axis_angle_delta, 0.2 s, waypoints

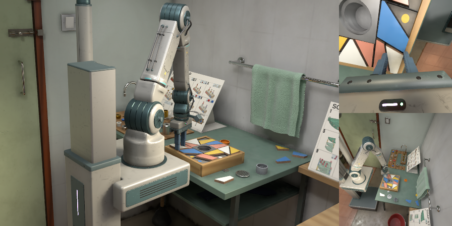R 370 135 69, 0 0 -100, -96 -26 0, 36. Base. Camera -771 -1030 717, 65 70 -29, 74 -67 3

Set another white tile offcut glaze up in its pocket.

position: 0.0 0.0 0.0; gripper: 3.2
base: 0.0 0.0 0.0
